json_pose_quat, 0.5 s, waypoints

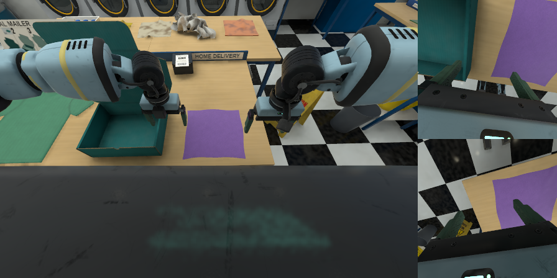R 391 -187 176, 0 0 -100, 0 100 0, 110. L 448 150 137, 0 0 -100, 0 -100 0, 110. Base. Head 0 60. Camera 132 0 560, 50 0 -87, 0 -100 0
{"right": {"position": [0.391, -0.187, 0.176], "rotation": [0.000, 0.000, -1.000, 0.000], "gripper": 0.110}, "left": {"position": [0.448, 0.150, 0.137], "rotation": [0.000, -1.000, 0.000, 0.000], "gripper": 0.110}, "base": [0.000, 0.000, 0.000], "head": [-0.001, 1.049]}

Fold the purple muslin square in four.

{"right": {"position": [0.391, -0.186, 0.176]}, "base": [0.018, -0.036, 0.019]}
